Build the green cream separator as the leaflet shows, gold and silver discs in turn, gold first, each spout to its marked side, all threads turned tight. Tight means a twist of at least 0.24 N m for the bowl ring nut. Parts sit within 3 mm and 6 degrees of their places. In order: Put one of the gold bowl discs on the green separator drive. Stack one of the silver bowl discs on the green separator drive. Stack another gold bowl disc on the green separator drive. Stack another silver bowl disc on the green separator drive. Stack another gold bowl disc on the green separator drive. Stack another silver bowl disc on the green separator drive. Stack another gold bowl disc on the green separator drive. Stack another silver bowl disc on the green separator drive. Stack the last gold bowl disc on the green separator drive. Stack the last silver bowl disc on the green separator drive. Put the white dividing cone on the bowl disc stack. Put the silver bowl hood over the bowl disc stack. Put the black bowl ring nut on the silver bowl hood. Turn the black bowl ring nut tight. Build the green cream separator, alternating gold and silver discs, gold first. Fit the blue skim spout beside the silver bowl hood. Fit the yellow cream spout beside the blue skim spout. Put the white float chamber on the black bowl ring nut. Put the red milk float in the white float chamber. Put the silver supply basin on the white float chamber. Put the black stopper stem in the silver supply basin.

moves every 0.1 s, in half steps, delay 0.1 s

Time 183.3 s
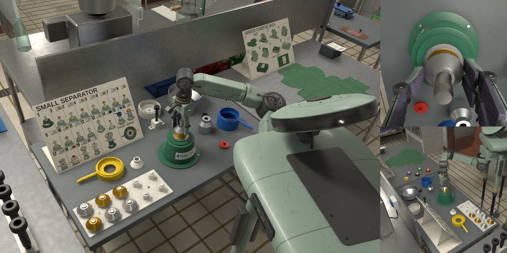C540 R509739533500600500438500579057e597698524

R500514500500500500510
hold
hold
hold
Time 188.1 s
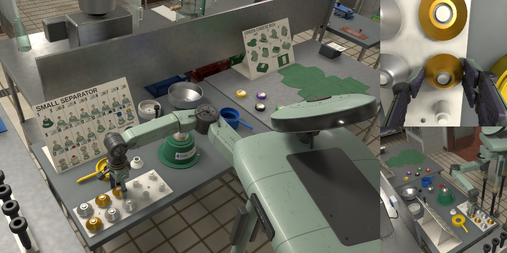C540 R450770470500600500439499579057e532706509

R503446503
R517422517
R532416533
R547418550
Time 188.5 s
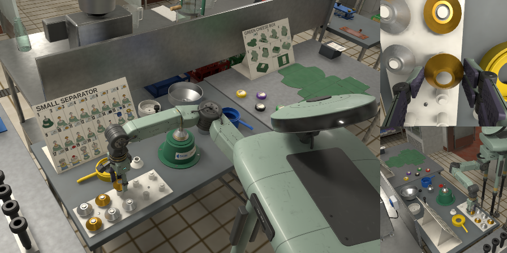C540 R452759472499600500439499579056e534701510

R556424560
R563430568
R566436569
R568440570
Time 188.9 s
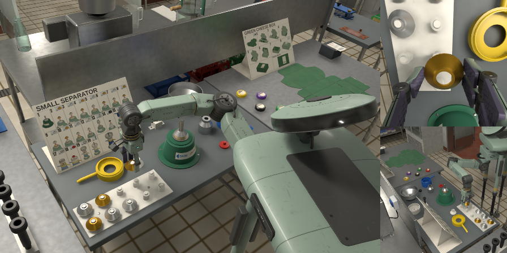C540 R464743485499600500439499579056e547694515

R570442574499500498500
R571446573
R572452575
R572456575e572496513
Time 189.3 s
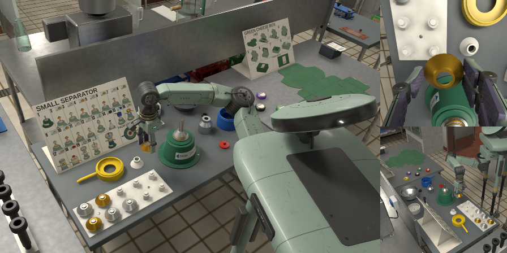C540 R478732500499600500439500579056e563689519

R574460579
R576466580
R576472580
R579478581
